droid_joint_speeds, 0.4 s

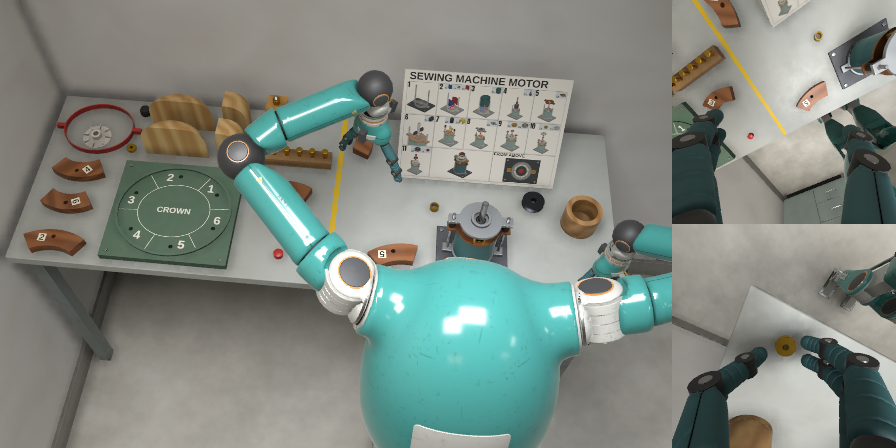R joints 70 100 -87 135 75 -58 -64, 288 -355 37, 0 1 -100, -51 86 1, 36, tips 0 -27 145, 12 26 146, -12 27 146. L joints 106 76 -66 113 -69 99 -60, 412 217 307, 0 0 -100, -55 -84 0, 126, tips 0 75 146, 12 -74 147, -12 -74 147. Torso joints 459. Base. Camera -605 172 1668, 52 7 -85, 11 -99 -1

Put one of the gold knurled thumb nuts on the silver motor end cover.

[-0.04, -0.10, -0.08, -0.06, -0.14, 0.07, 0.08, 0.71, 0.000, 0.000, 0.000, 0.000, 0.000, 0.000, 0.000, 0.000, 0.000, 0.01, 0.00, 0.00, 0.00, 0.00, 0.00, 0.00, 0.00, 0.000, 0.000, 0.000, 0.000, 0.000, 0.000, 0.000, 0.000, 0.000, -0.001, 0.000, 0.000, 0.000]
